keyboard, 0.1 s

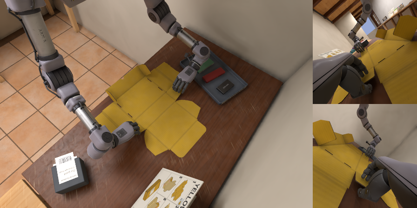R -90 944 367, 26 93 27, 65 -38 66, 30, tips 15 24 124, 22 69 126, 5 69 125, -13 70 121, -33 70 109. L 163 945 636, -24 93 -28, 61 37 70, 29, tips 15 -25 124, 22 -69 125, 5 -69 125, -13 -70 121, -33 -71 110. Base. Camera 1769, 4 87 48, 100 -5 0

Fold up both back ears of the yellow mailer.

R> d2 w2 L> a1 s1
